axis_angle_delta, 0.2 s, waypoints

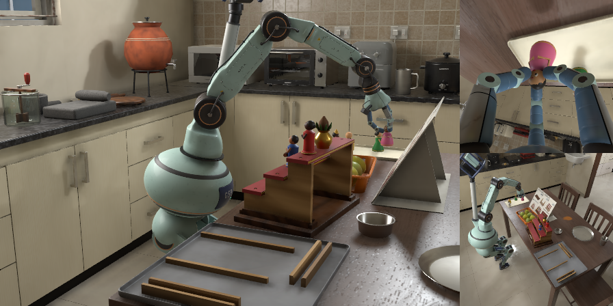R 571 245 876, 36 22 -91, -59 81 -3, 21, tips 0 -17 146, 16 10 146, -17 10 147. Base. Camera 709 -1805 1261, -34 91 -24, 94 34 -1

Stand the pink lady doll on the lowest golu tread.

position: -2.3 -4.7 1.3; rotation: -0.03 0.11 -0.99 6.3; gripper: 0.6; thumb: 0.0 0.7 -0.3; index: -1.0 -0.5 -0.5; middle: 1.0 -0.7 -0.5
base: 0.0 0.0 0.0
